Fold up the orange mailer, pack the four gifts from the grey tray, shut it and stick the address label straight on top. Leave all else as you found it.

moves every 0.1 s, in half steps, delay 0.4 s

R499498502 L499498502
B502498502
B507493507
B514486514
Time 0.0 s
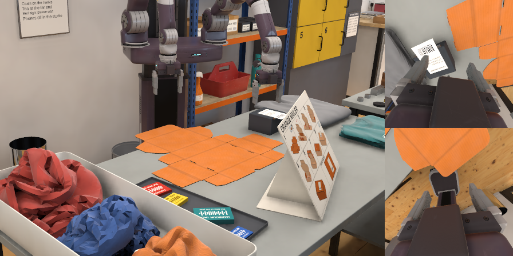C520 R472646749500600500405500468094e460522768 L574647734500600499405500468094e553539777

B522480521
B529474528
B535468534
B541463539
B545459543
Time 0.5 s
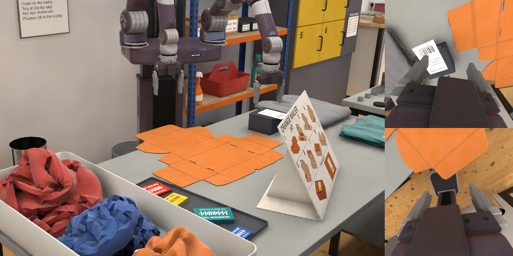C520 R473645743500600500406500465094e459522760 L575647732500600499407500464094e552540773

B548457546
B551455548
B552454549
B552454549
B550455548
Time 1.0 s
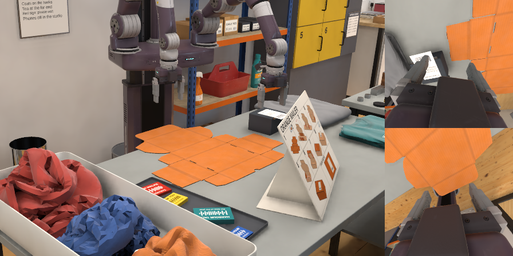C520 R475645719500600500412500453094e460522738 L578647721500600499412500452094e550540761

B548457546
B544460542
B540464538
B534469533
B528474527
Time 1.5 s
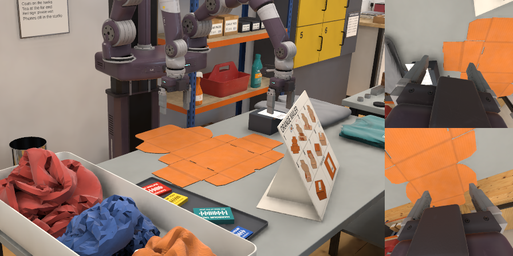C520 R484646686500600500422500438094e465522704 L585648707500600500422500437094e550540742

B521480520
B514487514
B507494507
hold
hold
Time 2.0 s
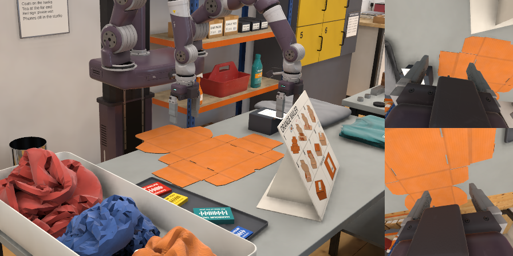C520 R493646665500600500430500429094e473522679 L591648699500600500431500428094e551539729

hold
hold
hold
hold
hold
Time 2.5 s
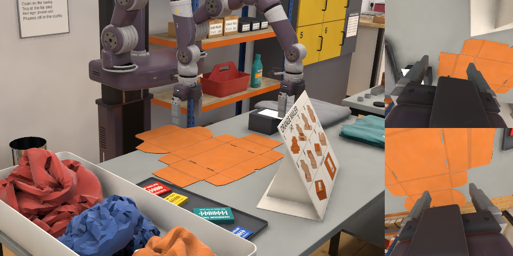C520 R495645663500600500431500427094e475522674 L592647699500600499432500427094e552539726

hold
R499502502 L499500502
R497512500e501514498 L497512500e501516498
R498528499e500530500 L497528500e501532498
R498542499e501544498 L497542500e501544498
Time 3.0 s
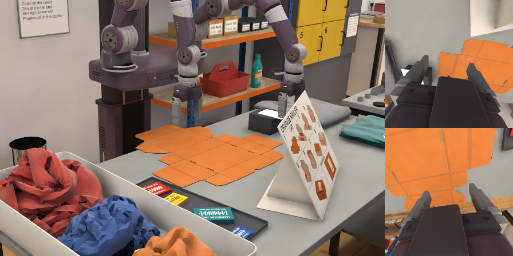C520 R495646663500600500431500427094e475522674 L592647698500600499432500427094e552539726

R499550502e508550496 L499550502e504550498
R499546502e505548496 L499546502e504548498
R499540502e501542498 L500540500e501544498
R497538500e500540500 L497536500e500542500
R497532500e493536502 L497528500e497536500
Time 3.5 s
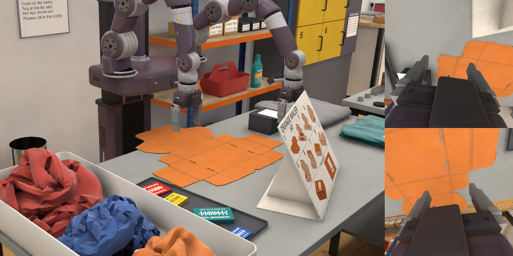C520 R495653663500600500431500427094e475528674 L592655698500600500432500427094e552545726

R497516500e492522504 L497514500e496522502
hold
hold
hold
hold
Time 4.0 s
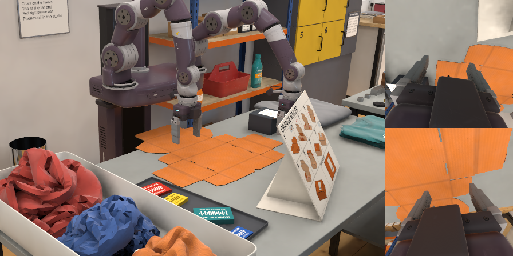C520 R495663663500600500431500427094e475540674 L592665698500600499432500427094e552557726

R501500506500500500460 L484500511500500500460
R500502513500500500460 L465500523500500500460
R503504520500500500460 L442498539500500500460
R505506526500500500460 L423500552500500500460
R507508533500498500460 L411500560500500500465
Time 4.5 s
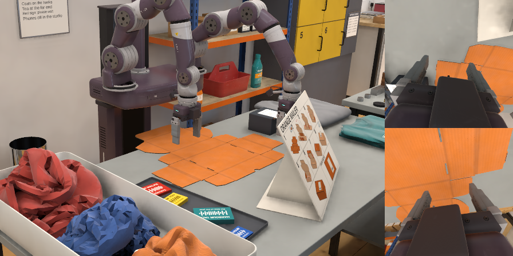C520 R495663663500600500431500427094e475540674 L592665698500600499432500427090e552557726

R509508537501498498485 L407500562
R510510540 L406502564
R510510540 L406502564
R508508536 L407502562
R505506529 L413500557
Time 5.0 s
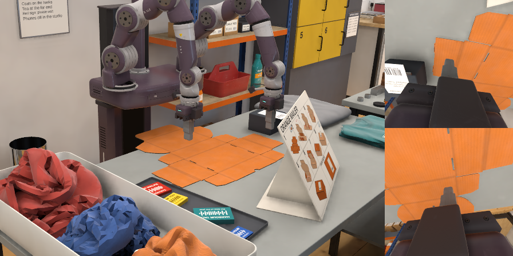C520 R497665671500600500432500427000e478541678 L571666712501600499432500427000e544546731

R504504521 L433500544
R503504515 L455500529
L476500515
R500500503498498499500
L497498500502500501500
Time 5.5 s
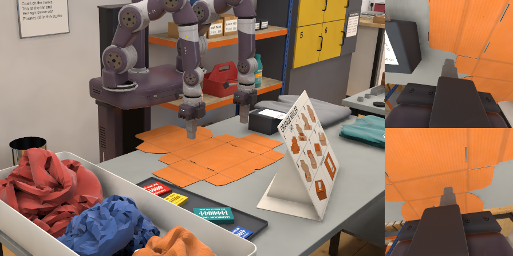C520 R499668679500600500432500427000e481543683 L550667726501600499432500427000e538541735

R499498502500500500500
hold
hold
hold
hold
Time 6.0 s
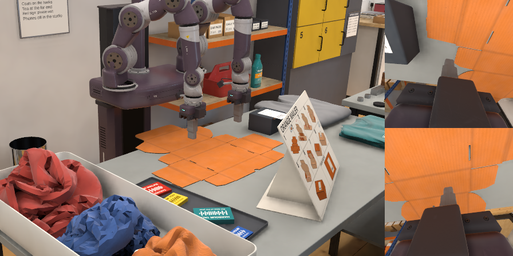C520 R500668680500600500432500426000e482543685 L546667729500600500432500427000e537541736

R497498500
R496498499
L496498502
R497498500
hold
hold
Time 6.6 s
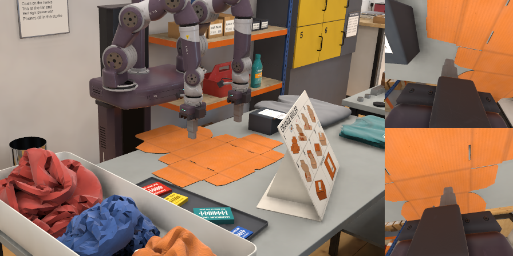C520 R500668680500600500432500426000e482543685 L546667729500600500432500427000e537541736

R499510502 L500510500504500505500
R499526502 L500524500508500509500
R500542500 L500540500513500513500
R498548499 L500550500515500514500
R498544499 L498546499510500510500
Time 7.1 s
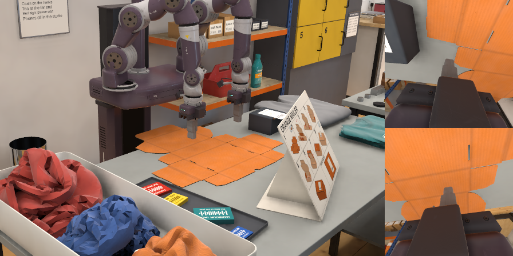C520 R500669680500600500432500426000e483544685 L546668729499600501432500427000e538542735

R497534500 L497534498504500505500
R496522502 L494522498
R497516500 L492516497500500500500
R499512502 L494512498
R497512500 L497510498
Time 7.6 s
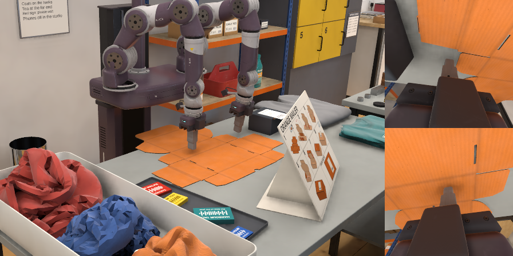C520 R500680680499600500432500427000e490554683 L546679729489599510432500427000e545553728

hold
hold
R497514500e499514502 L493504492e502504497
Re499516502 L489502489
R497516500 L485502486
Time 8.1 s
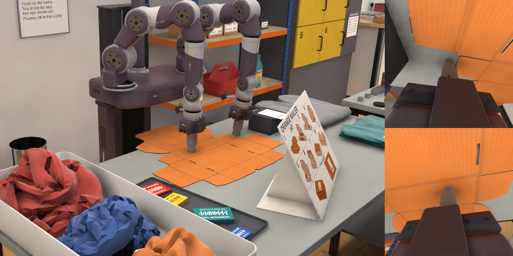C520 R500682680500600500432500426000e491555683 L545682728489599511432500427000e546556727

R498500499 L498498499500500500510
L498498499500500500505
hold
L499500502
hold
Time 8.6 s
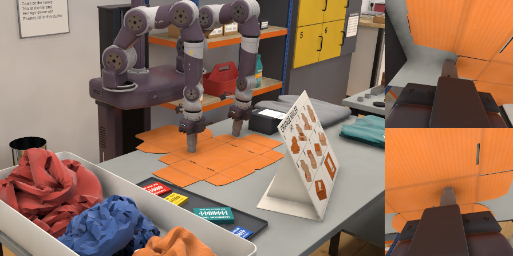C520 R500682680500600500432500426000e490555683 L545682728489599511432501426009e545556726

hold
R498506499 L498498499
R498512499 L497498498
R498514499 L495500496499500502500
L495500494
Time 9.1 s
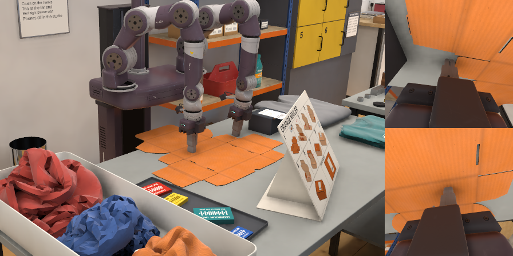C520 R500682680500600500432500426000e490555683 L545682727489599511432500427000e545556726

L495500494500500500500
L493502492
hold
hold
hold
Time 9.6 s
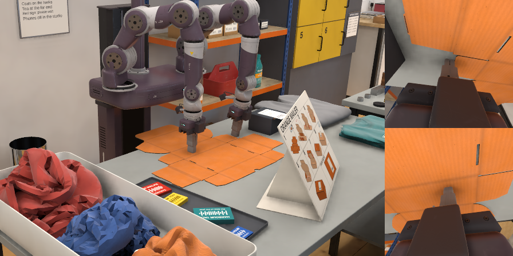C520 R500682680500600500432500426000e490555683 L544682727488599510432500427000e545556725

L498500496
L498498496
L498492496
L496484495499500502500
L495474494491500508500
L493468492482500517500
L490464490479500521500
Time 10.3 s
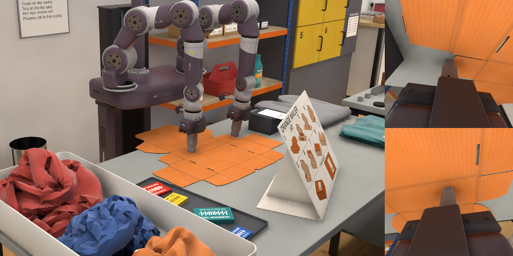C520 R500682680500600500432500426000e490556683 L544682726489599511432500426000e544555725

L487462485477500523500
L480460480485500513500
L475462473
L470472467508500493500
L465484463517500485500
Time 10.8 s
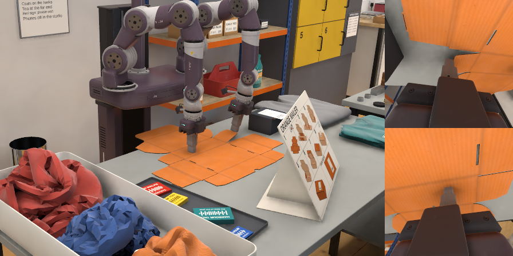C520 R500682680500600500432500426000e490556683 L542674725477597499433484427000e544550734

L462498458522500481500
L461506455522500481500
L460508454513500487500
L458512456
L462522458500500500500
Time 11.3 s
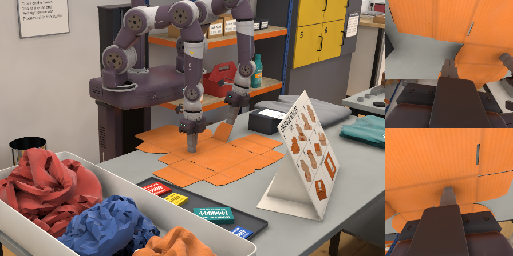C520 R500682680500600500432500426000e490556683 L536667719479598500433486427000e535543730

L467532464
L476538472e495534461
L485536481e500534467
L491530488e501528478
L496522495e501522488
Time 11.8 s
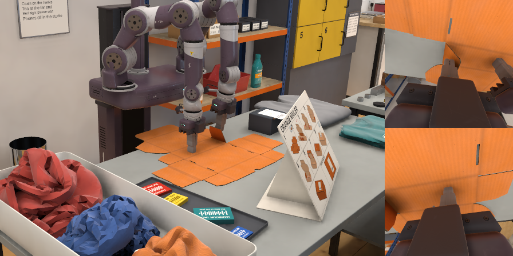C520 R500682680500600500432500426000e490555683 L525671706489599511432501427000e523548713

L498516499e503518492
R497512500 L500516500e503514492
R497496500 L500512500e505512494
R494480495 L500512500e505512494
R478472473503500502500e469476478
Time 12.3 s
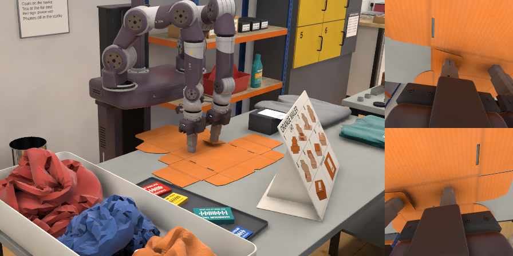C520 R500682680500600500432500426000e490555683 L521679702488599511432500427000e523554708

R455476450506500505500
R443486436507500508500
R440492431507500508500
R436496429505500509500
R436498429505500509500
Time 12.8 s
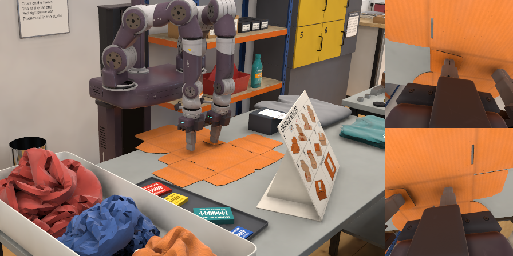C520 R496678676499600501432500426000e484552678 L521679702488599510432499427000e523554708

R437498431505500509500
R442500435504500508500
R460512454502500507500
R480526477
R495524494
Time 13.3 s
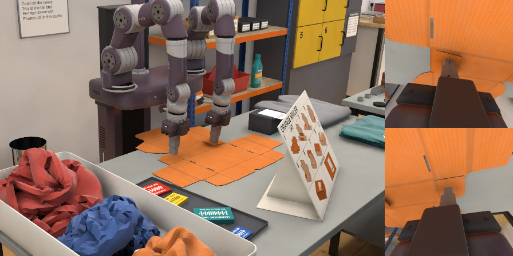C520 R480677658493599508432501426000e473551660 L521679702488599510432500426000e523554708

R503516502499500502500
R505508506
R505506506
R506504505
R506502505
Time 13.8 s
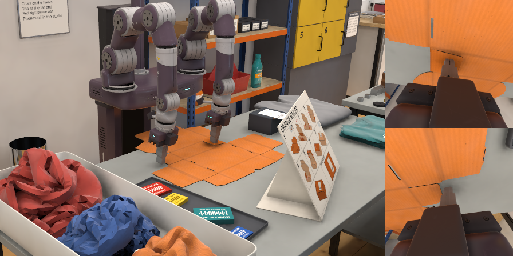C520 R473681650489599511432501426000e472556653 L521679702488599510432500426000e523554708

R506502505
R505502506
hold
hold
R503502502
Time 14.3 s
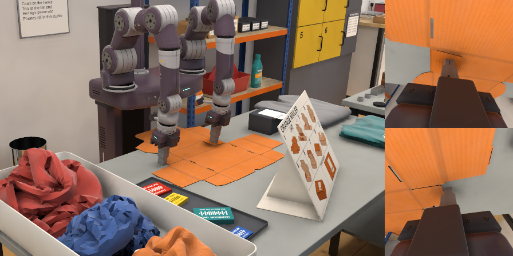C520 R474682651489599510432500427000e473557654 L521679702488599510432500426000e523554708

hold
hold
R502500504
R501498506
R501490506
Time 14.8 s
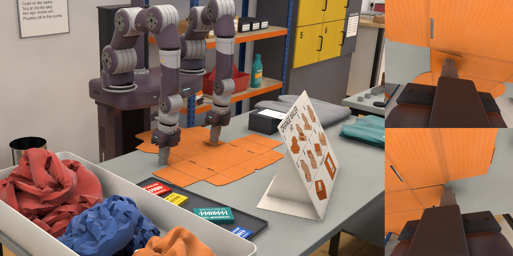C520 R475682652489599510432500427000e474556655 L521679702489599510432500426000e523554708

R501484506503500500500
R502476507510500493500
R504470508518500486500
R507464510523500480500
R512462514523500477500
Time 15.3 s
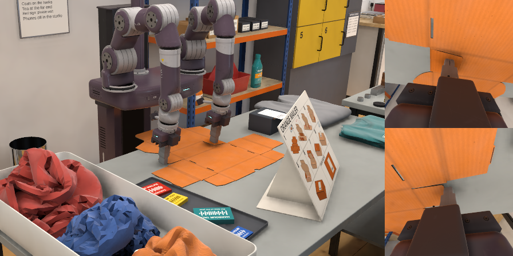C520 R475681652489599510432500427000e473555656 L521679702489599511432500426000e523554708

R517460521514500485500
R523464525
R528472532494500508500
R534484538485500516500
R537498544480498520500
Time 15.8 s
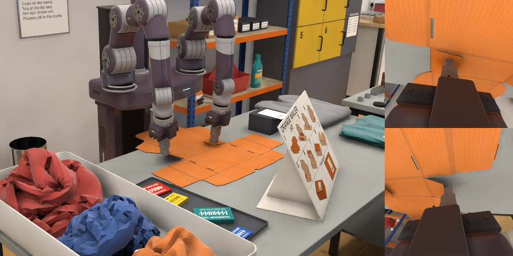C520 R477671655504596526433522429000e463549656 L521679702489599511432500426000e523554708

R540512546479498521500
R543514546486500512500
R544512544495500504500
R540522540
R533532536
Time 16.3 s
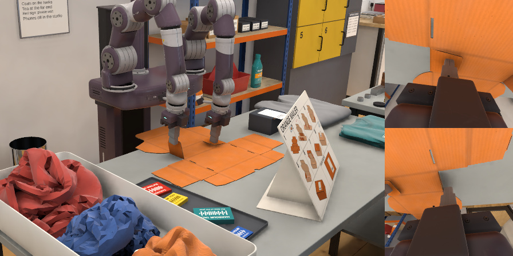C520 R484667663492599515432506427000e471543666 L521679702489599510432500426000e523554708

R525538527
R517538518
R511530509
R508522503
R502518501
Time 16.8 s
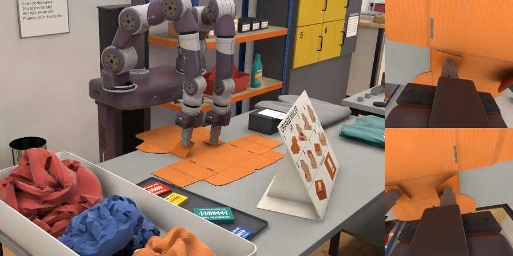C520 R495675675488599510432499427000e485550676 L521679702488599510432500426000e523554708

R500516500 L502508501
R500512500 L505492504
L508468509
L512436514
L517416513
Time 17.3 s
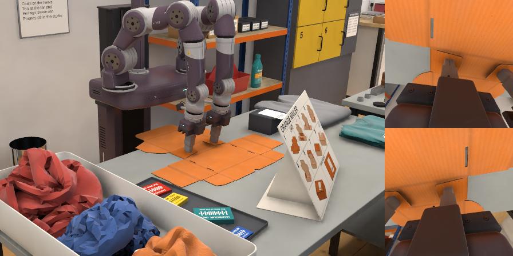C520 R497680676489599510432500427000e488555676 L521679702488599510432500426000e523554708

L523414503
R498508499 L531424486
R496492495 L539452452
R492468491 L547482423
R485438486 L548498408
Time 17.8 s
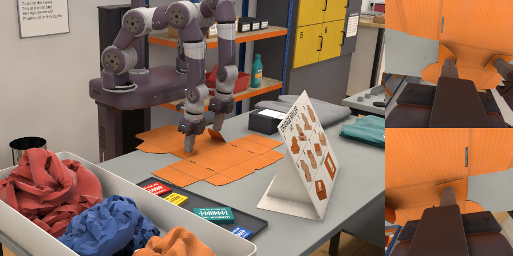C520 R497680676489599510432500427000e488555676 L525665705488599510432499426000e522544716

R482418481 L548502408
R481412473 L549512414498500496500
R485420461 L553524417493500492500
R494450432 L558542424490500490500
R504482410 L561556433489500489500
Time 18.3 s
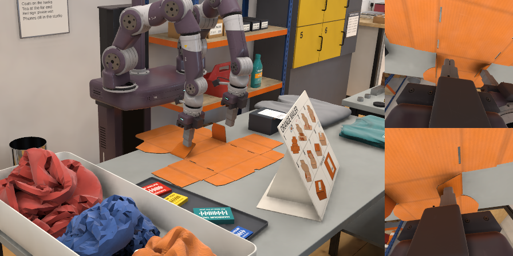C520 R494669673489599511432500427000e480545676 L537657685488599511432500427000e524544715

R508498398 L562564439487500487500
R506498396 L556566447487500487500
R505498398 L536560467490500490500
R509500399 L515550487
R517512402495500496500 L505536496495500496500
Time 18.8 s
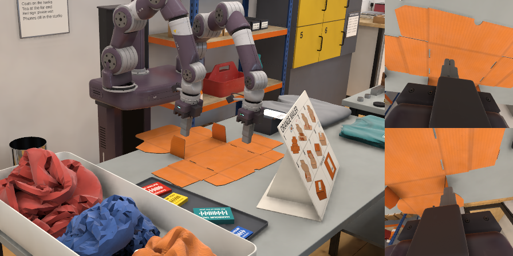C520 R494658654489599511432501427000e472540668 L553669666495600505432500427000e532561704

R528526408494500495500 L503524500
R540542418490500493500 L500518503
R551556431487500490500 L500516503
R556564440487500487500 L500516503
R557566448487500487500
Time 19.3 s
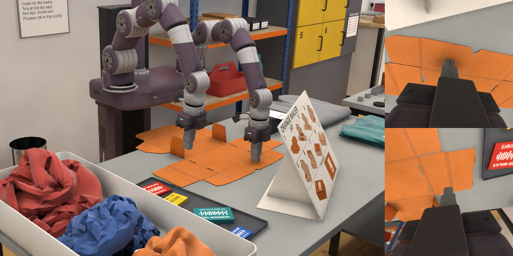C520 R498661628490599510432501427000e473549654 L558681661500600500432500427000e534572701

R544560466490500490500
R527552485
R514534498495500496500
R509518504
R508508506
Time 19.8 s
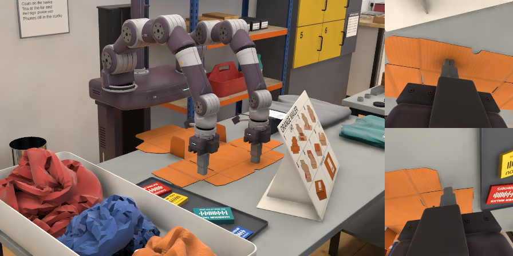C520 R511677613499600502432500427000e481566645 L558681661500600500432500427000e535572701

R506506505
R505504506
R507502508
R507500508
R506500505
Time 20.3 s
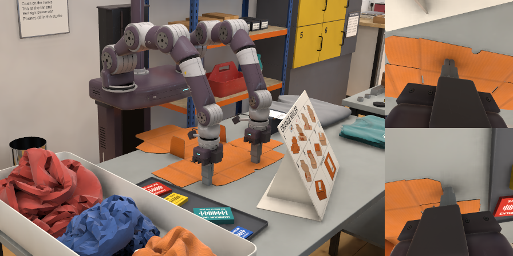C520 R513682614500600500432500427000e483570645 L558681661500600499432500427000e535572701

hold
hold
R504498505 L499516502
R502496507
R502490507
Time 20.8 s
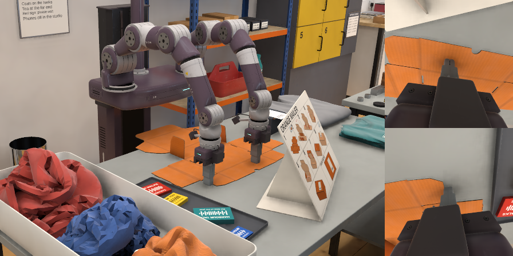C520 R514683615500600499432500427000e484570646 L558681661500600500432500427000e535572701

R503484510504500498500
R504476511510500493500
R506470512518500486500
R509464514523500480500
R512462517524500478500
R517462521515500487500
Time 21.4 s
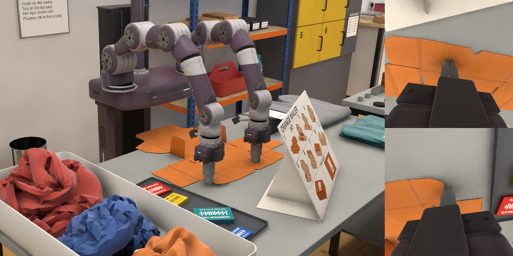C520 R514680615501600500432501427000e483568646 L558681661500600500432500427000e535572701

R521464526
R528472532492500507500
R532484537483500515500
R537498544480500520500
R540512546479500521500
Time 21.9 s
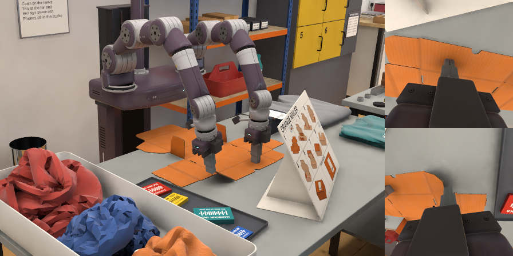C520 R517671618515598516433522429000e478562645 L558681661500600500432500427000e535572701

R542524550486498515500
R543534548
R541524542
R535532537
R525538527
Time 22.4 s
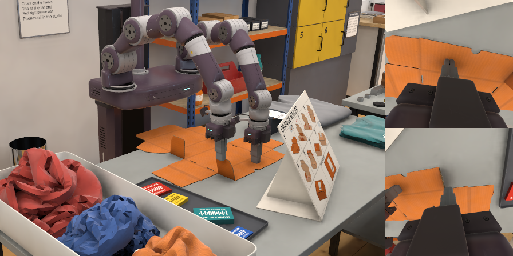C520 R526667628501600501431501428000e488560657 L558681661500600499432500427000e535572701

R517538518
R510530510
R505522506
R502520501
R500522500 L498514503
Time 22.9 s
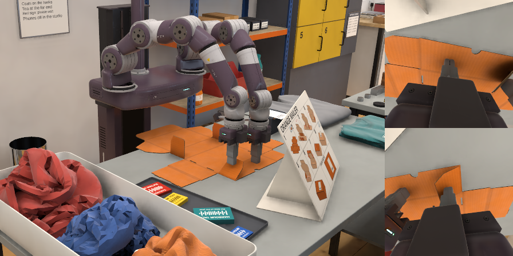C520 R535676638500600500432500427000e495568661 L558681661500600499432500427000e535572701

R500516500 L498498503
L502482507
L523472525
L545476547
L558486562
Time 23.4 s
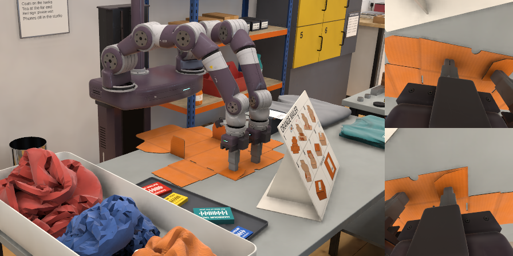C520 R536680639501600500432500427000e496571661 L558681661500600499432500427000e535572701

L563492569
L565496570
L564496567
L563496569
L560500563
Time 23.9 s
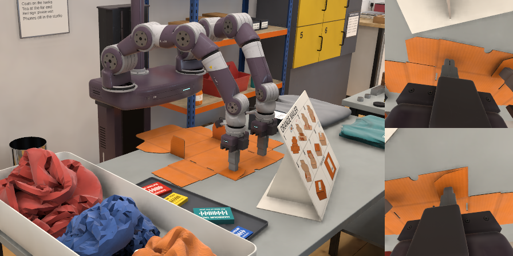C520 R536680639501600500432501427000e496571661 L568677672500600499432499427000e542566709

L540516543
L520530520
L503528502
L495518496
L494508495500502500500
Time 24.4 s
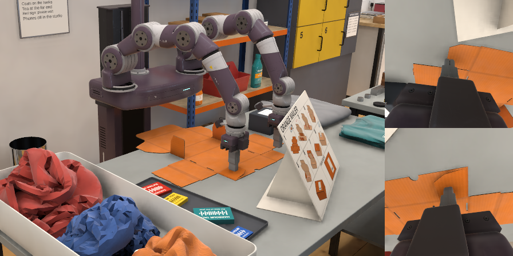C520 R536680639500600500432500427000e496571661 L584676689500600499432499427000e551566718

L495506494
L495504494
L495502494
L493502492
L493502492
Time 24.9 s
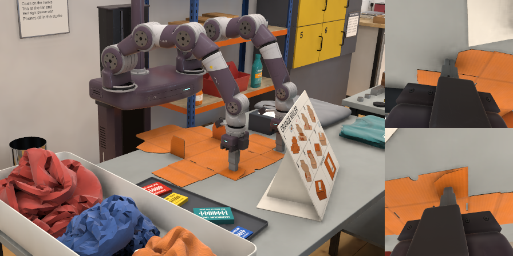C520 R536680639500600500432500427000e496571661 L584682690500600500432500427000e552570717

hold
hold
R500516500 L496500495
R500518500 L495498494
L495492494
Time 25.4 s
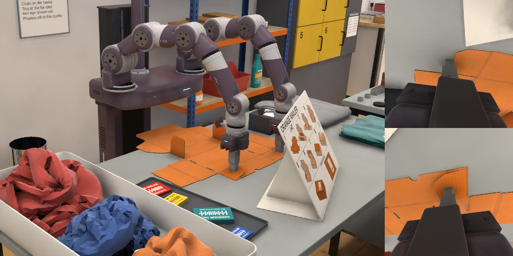C520 R536680639500600500432500427000e496571661 L584682689500600500432500427000e552570717

L495484494
L493476492491500508500
L492470491482500517500
L487466487477500523500
L485464483477500523500
L479462479485500516500
